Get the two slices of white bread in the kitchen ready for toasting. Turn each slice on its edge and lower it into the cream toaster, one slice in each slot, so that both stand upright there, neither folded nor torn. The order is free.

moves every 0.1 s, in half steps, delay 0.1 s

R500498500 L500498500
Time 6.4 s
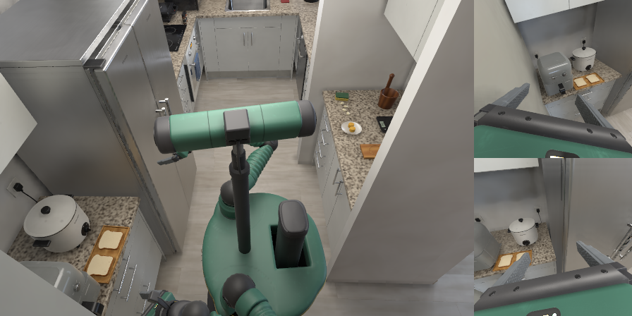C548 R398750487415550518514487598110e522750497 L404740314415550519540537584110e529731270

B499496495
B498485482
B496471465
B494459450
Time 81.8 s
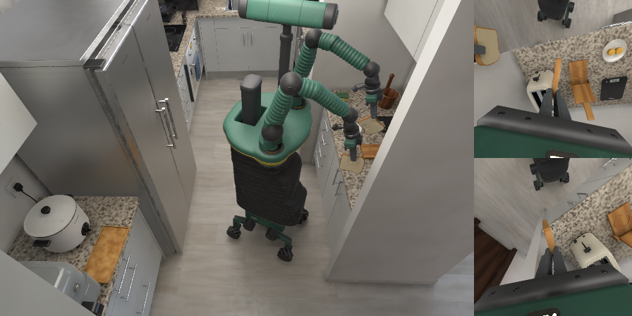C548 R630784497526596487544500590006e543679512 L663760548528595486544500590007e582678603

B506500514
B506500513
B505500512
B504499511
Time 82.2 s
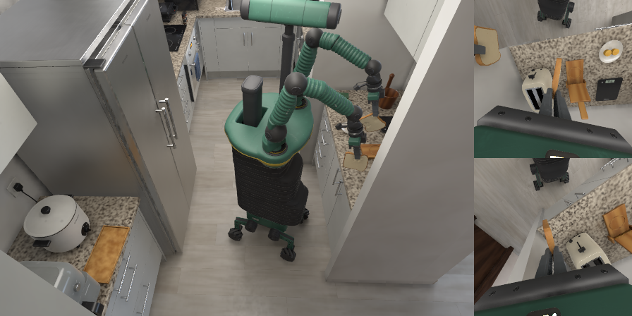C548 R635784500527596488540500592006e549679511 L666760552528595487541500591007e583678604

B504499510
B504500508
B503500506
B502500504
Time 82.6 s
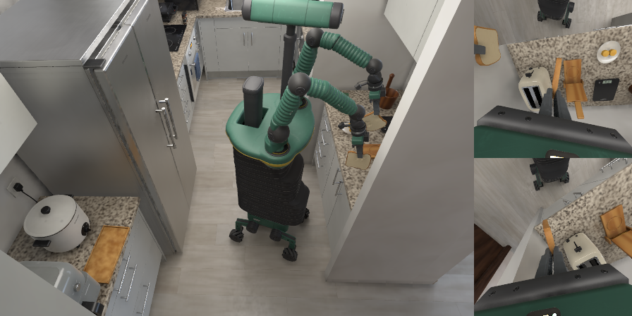C548 R639784501527596489537500593006e552679511 L668760554529595488538500592007e584678604

B501500503
hold
hold
hold
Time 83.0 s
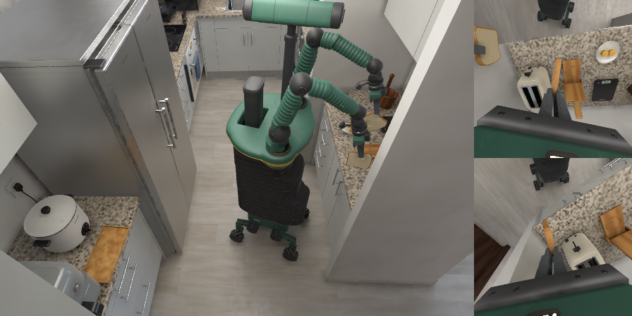C548 R640784502527596489537500593006e553679511 L668760555529595489537500593007e584678605

B500500501
B501500502
B501500503
B502500504
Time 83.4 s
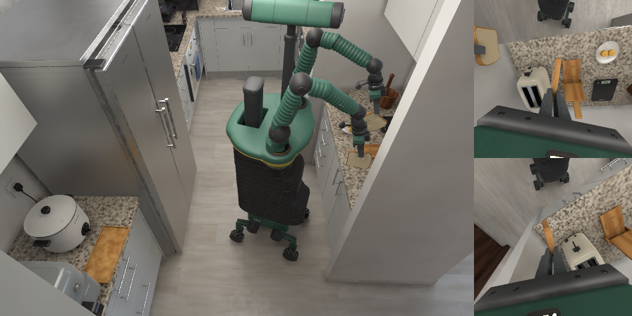C548 R640784502528596490536500593006e554679511 L669760556529595489537500593007e584678605

B502500504
B502500504
B502500505
B502500505
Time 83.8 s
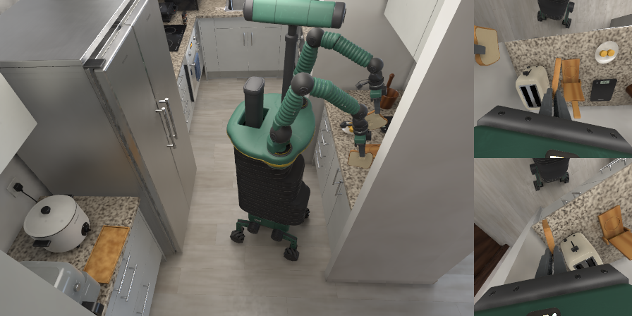C548 R642784503528596490535500594006e555679510 L670760557529595489536500593007e585678605

B502500505
B503500506
B503499507
B503499507
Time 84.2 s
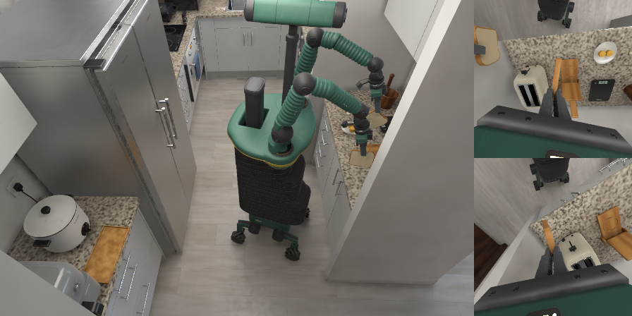C548 R644784505528596490533500594006e557679510 L671760559529595490534500594007e585678605

B503500508
B503500508
B503500508
B504500508
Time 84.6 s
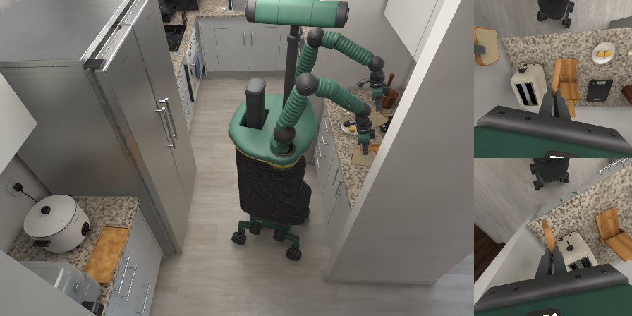C548 R647784507528596491531500595006e560679510 L672760561529595490532500595007e585678606

B504500508
B504500509
B504500509
B504500509
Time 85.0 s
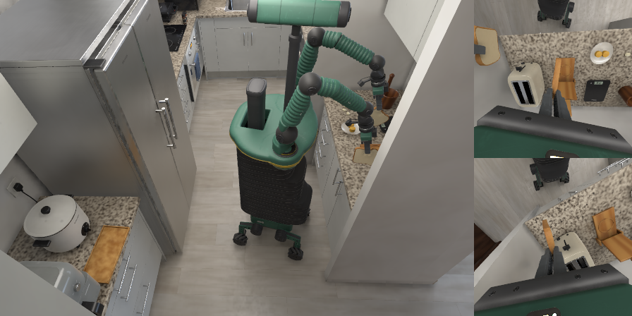C548 R650784509528596492528500596006e563679510 L674760564530595491529500596007e586678606

B503499509
B503499509
B504500509
B504500508
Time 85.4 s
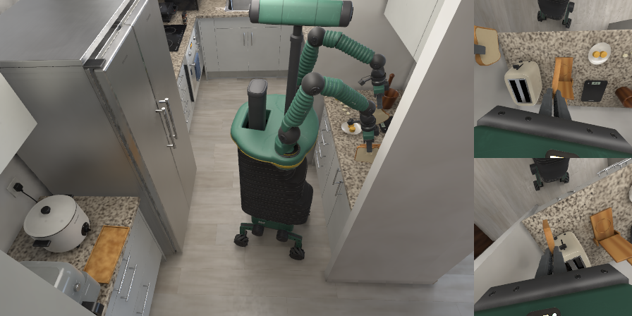C548 R653784511528596492526500597006e565679510 L676760567530595492527500596007e586678606

B504500508
B504500509
B504500509
B503500508
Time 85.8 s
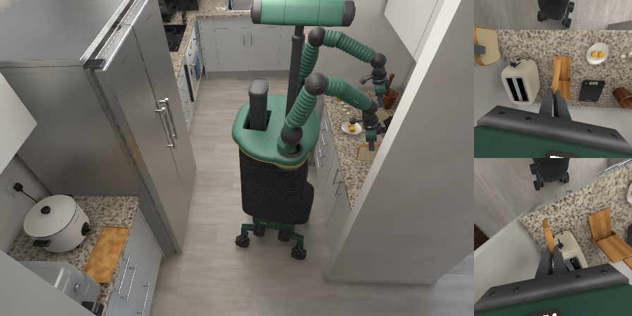C548 R656784513529596493524500597006e569679510 L677760570530595493524500597007e587678607

B503500507
B503500507
B503500507
B503500507
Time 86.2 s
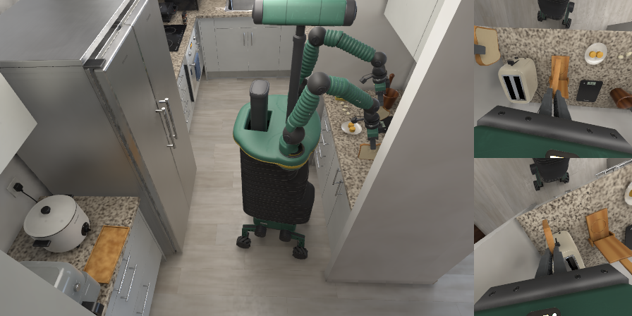C548 R659784515529596494521500598006e571679510 L678760572530595493522500598007e587678608

B503499507
B502499506
B502500505
B502500505
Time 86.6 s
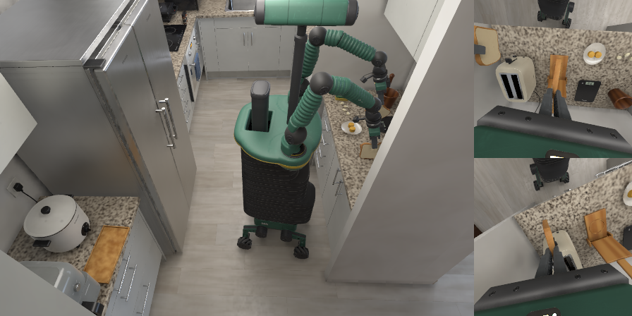C548 R661784517529596495519500598006e574679510 L680760575530595494520500598007e588678608

B502500505
B502500504
B502500503
B501500503
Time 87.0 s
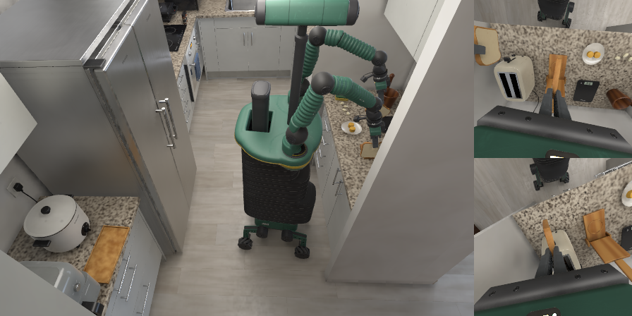C548 R662784518529596495518500598006e575679510 L680760576530595494519500598007e588678608

hold
B501500502
hold
hold
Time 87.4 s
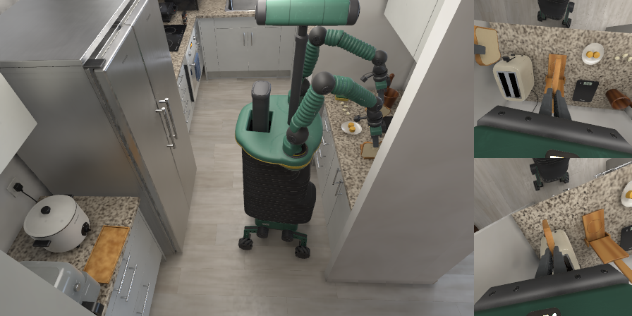C548 R663784519529596495517500598006e576679510 L680760577530595494518500598007e588678608

B503500508
B508500520
B511500526
B509499519
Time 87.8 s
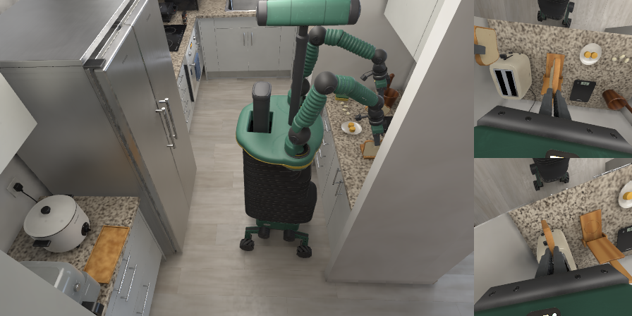C548 R666783523529595496514500599006e580679511 L681760581531595496514500599007e589678609

hold
hold
hold
hold
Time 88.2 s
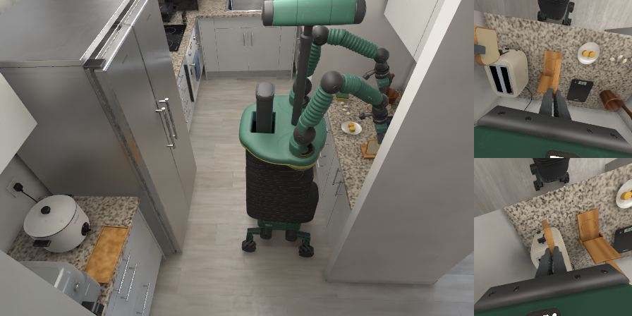C548 R670784525529596497511500599006e584679511 L684760584530595496512500599007e589678610

hold
hold
hold
hold
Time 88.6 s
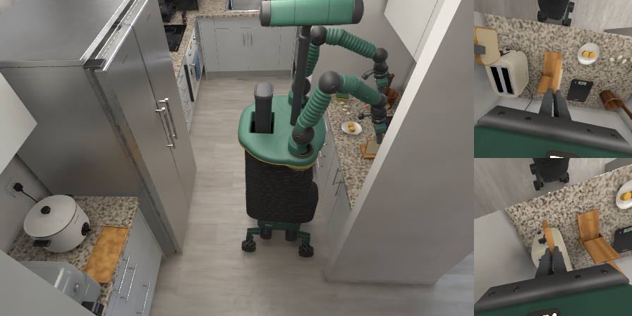C548 R669784525529596497511500599006e584679511 L684760584531595496512500599007e589678610

hold
hold
hold
hold
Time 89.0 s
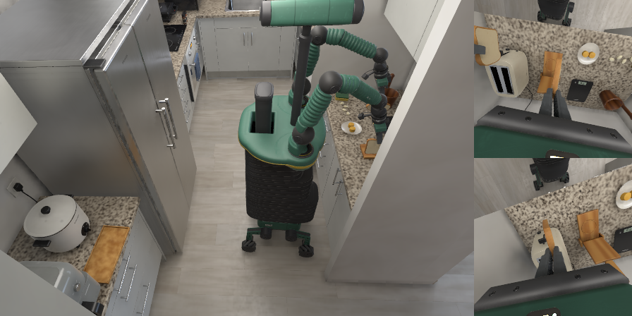C548 R669784525529596497511500599006e584679511 L683760584531595496512500599007e589678610

hold
hold
hold
hold
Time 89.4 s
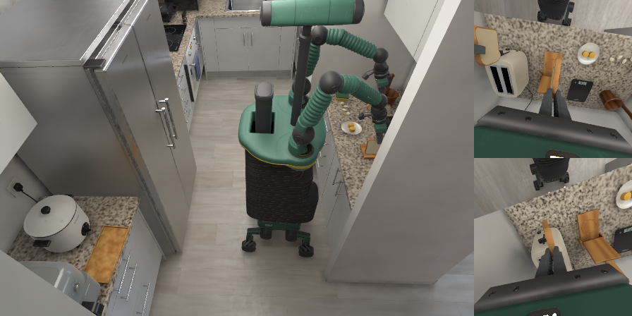C548 R670784525529596497511500599006e584679511 L684760584531595496512500599007e589678610

hold
hold
hold
hold
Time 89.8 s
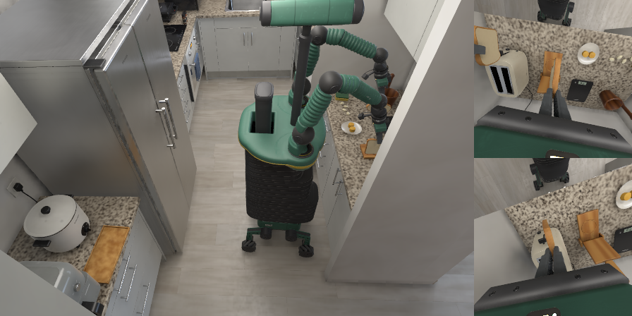C548 R669784525529596497511500599006e584679511 L683760584531595496512500599007e589678610

hold
hold
hold
hold
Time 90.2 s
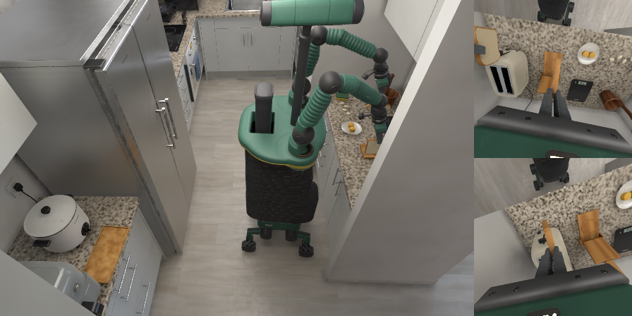C548 R669784525529596497511500599006e584679511 L683760584531595496512500599007e589678610

hold
hold
hold
hold
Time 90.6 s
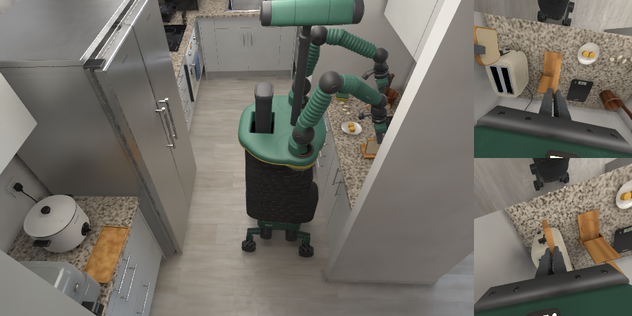C548 R669784525529596497511500599006e584679511 L684760584531595496512500599007e589678610

hold
hold
hold
hold
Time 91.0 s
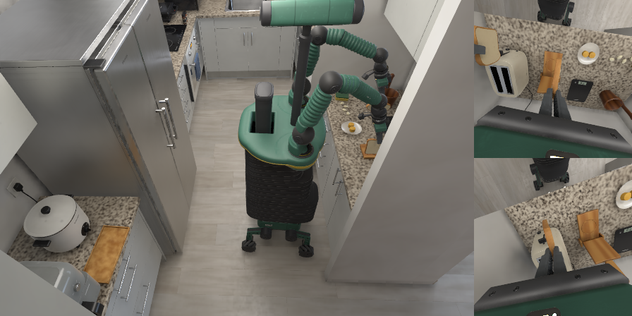C548 R669784525529596497511500599006e584679511 L683760584531595496512500599007e589678610

hold
hold
hold
hold
